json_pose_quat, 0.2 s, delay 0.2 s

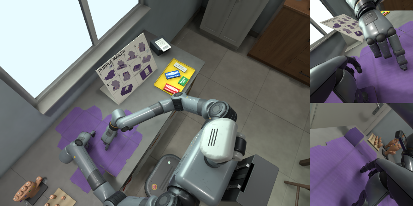R 534 90 16, 11 4 -99, 0 100 4, 69, tips 17 -13 122, 28 100 125, 6 44 75, -13 40 67. L 633 160 26, 3 -12 -99, -32 94 -12, 32, tips 17 -13 110, 27 -80 111, 6 -44 75, -13 -40 67. Camera 189 248 1232, 19 -40 -90, -83 -55 6
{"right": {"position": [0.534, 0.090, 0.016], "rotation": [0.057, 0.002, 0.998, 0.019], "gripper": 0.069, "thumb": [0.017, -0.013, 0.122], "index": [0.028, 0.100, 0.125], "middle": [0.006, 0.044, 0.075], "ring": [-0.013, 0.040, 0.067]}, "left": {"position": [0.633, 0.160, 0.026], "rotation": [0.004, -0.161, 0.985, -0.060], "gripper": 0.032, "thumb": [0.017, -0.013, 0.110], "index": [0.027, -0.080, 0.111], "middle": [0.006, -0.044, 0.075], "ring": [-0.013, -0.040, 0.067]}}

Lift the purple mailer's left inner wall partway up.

{"right": {"position": [0.533, 0.086, -0.002], "rotation": [0.054, 0.002, 0.998, 0.009], "gripper": 0.053, "thumb": [0.019, -0.004, 0.124], "index": [0.028, 0.088, 0.127]}, "left": {"position": [0.632, 0.213, 0.078], "rotation": [0.004, -0.150, 0.987, -0.060], "thumb": [0.016, -0.013, 0.110], "index": [0.027, -0.079, 0.112]}}
